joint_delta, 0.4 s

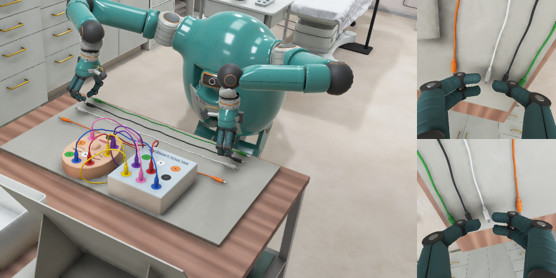R joints 108 87 -69 113 97 -95 62, 477 -306 67, 7 -11 -99, 98 -17 8, 17, tips 0 -18 130, 12 16 130, -12 17 130. L joints 122 76 -84 113 -81 91 -106, 480 227 63, 6 13 -99, -98 -18 -9, 17, tips 0 18 129, 12 -17 130, -12 -17 130. Torso joints 392. Base. Camera 1681 721 912, -77 -36 -53, -47 88 9

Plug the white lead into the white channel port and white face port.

R466494490510471535496499t500500500i500501501m500500500 L468491490508469471517499t500500500i500500500m500500500 B500500500
